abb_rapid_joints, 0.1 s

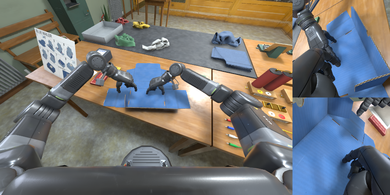R joints 63 30 -69 80 93 -63 -50, 495 -57 14, 0 3 -100, 2 100 3, 68, tips 16 -11 122, 15 99 125, 6 44 74, -10 40 66, -21 39 60. L joints 56 38 -48 103 83 -81 -31, 445 109 105, 1 3 -100, -13 99 3, 55, tips 15 1 124, 15 -95 125, 6 -44 75, -10 -40 67, -21 -39 60. Torso joints 289. Base. Head 0 53. Camera 85 -1 548, 57 0 -82, 0 -100 0
T_ROB_R: MoveAbsJ [63.4,29.8,-69.3,80.1,92.9,-63.4,-49.6], vmax, fine, tool0;
T_ROB_R: g_MoveTo 67.5;
T_ROB_R: Set_thumb [15.9,-11.2,122.1];
T_ROB_R: Set_index [15.3,98.7,125.2];
T_ROB_R: Set_middle [6.0,43.9,74.0];
T_ROB_R: Set_ring [-9.7,39.8,66.3];
T_ROB_R: Set_little [-21.5,39.0,59.9];
T_ROB_L: MoveAbsJ [55.9,38.1,-47.7,102.9,83.0,-80.9,-31.5], vmax, fine, tool0;
T_ROB_L: g_MoveTo 55.2;
T_ROB_L: Set_thumb [15.1,0.8,124.5];
T_ROB_L: Set_index [15.2,-95.0,124.8];
T_ROB_L: Set_middle [6.0,-43.9,74.7];
T_ROB_L: Set_ring [-9.7,-40.5,66.5];
T_ROB_L: Set_little [-20.8,-39.0,60.0];
Set_torso [288.8];
Set_base [0.0,0.0,0.0];
Set_head [0.1,52.7];

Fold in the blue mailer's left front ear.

T_ROB_R: MoveAbsJ [63.2,29.4,-70.3,79.6,91.7,-63.2,-49.0], vmax, fine, tool0;
T_ROB_R: g_MoveTo 52.1;
T_ROB_R: Set_thumb [18.9,-7.3,123.2];
T_ROB_R: Set_index [15.3,93.7,126.2];
T_ROB_R: Set_middle [5.9,43.4,74.6];
T_ROB_R: Set_ring [-9.8,39.8,66.1];
T_ROB_R: Set_little [-21.3,39.0,59.9];
T_ROB_L: MoveAbsJ [56.7,36.4,-44.4,89.8,88.7,-79.5,-47.9], vmax, fine, tool0;
T_ROB_L: g_MoveTo 55.5;
T_ROB_L: Set_thumb [15.3,1.1,124.6];
T_ROB_L: Set_index [14.6,-94.7,125.0];
T_ROB_L: Set_middle [6.0,-43.9,74.8];
T_ROB_L: Set_little [-20.6,-39.0,60.1];
Set_head [0.2,52.5];
